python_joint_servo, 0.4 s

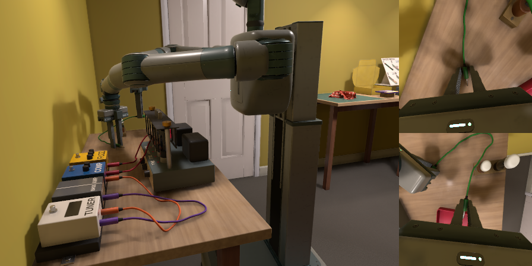R joints 100 55 -102 117 93 -84 -111, 535 -294 114, 0 0 -100, -13 -99 0, 12. L joints 88 -10 -104 60 96 -76 -154, 639 -163 12, 0 0 -100, -68 -73 0, 27. Torso joints 653. Base. Camera 415 1064 377, -12 -96 -26, -99 13 -3
right.servo_j([1.742, 0.953, -1.777, 2.039, 1.627, -1.468, -1.935])
right.gripper.move(0.012)
left.servo_j([1.540, -0.171, -1.823, 1.041, 1.669, -1.335, -2.684])
left.gripper.move(0.027)
torso.move(0.653)
base.move(0.000, 0.000, 0.000)

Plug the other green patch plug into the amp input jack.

right.gripper.move(0.000)
left.servo_j([1.541, -0.164, -1.823, 1.055, 1.664, -1.326, -2.676])
left.gripper.move(0.000)
